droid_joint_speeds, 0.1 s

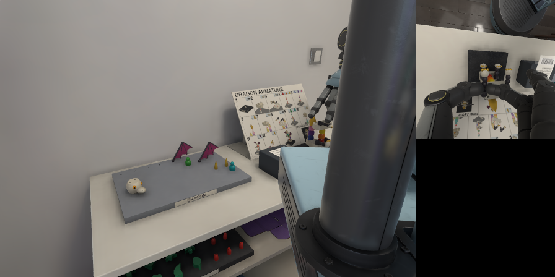R joints 35 40 39 102 -22 54 -116, 697 -42 175, -10 11 -99, -62 77 15, 3, tips 0 -16 158, 30 94 177, 0 10 160, -30 107 171. Torso joints 516. Camera -233 291 409, 93 17 -34, 17 -98 -4

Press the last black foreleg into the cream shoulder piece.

[-0.05, 0.05, -0.01, -0.03, -0.03, -0.01, 0.00, 1.00, 0.000, 0.000, 0.000, 0.000, 0.000, 0.000, 0.000, 0.000, 0.000, 0.000, 0.000, 0.000, 0.000]
